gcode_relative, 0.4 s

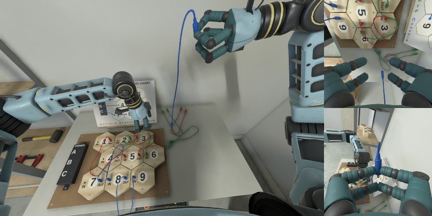R 437 -109 579, 29 91 -30, 94 -20 29, 5, tips 19 -10 108, 19 11 108, -19 5 107, -19 -5 107. L 420 38 253, 0 -22 -98, 100 0 0, 40, tips 19 28 112, 19 -28 112, -19 -28 112, -19 28 112. Base. Head -5 48. Camera 133 -8 671, 67 -6 -74, -9 -100 0

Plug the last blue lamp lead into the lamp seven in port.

T1 G91 G1 X-0.1 Y0.3 Z0.1 A0.0 B0.0 C0.0 S0.0
T2 G91 G1 X10.3 Y-40.8 Z-29.2 A-0.5 B0.1 C0.0 S32.5
T2 M100 (thumb) 0.0 -4.3 -2.9
T2 M100 (index) 0.0 3.4 -2.9
T2 M100 (middle) 0.0 3.8 -2.9
T2 M100 (ring) 0.0 -2.9 -2.3
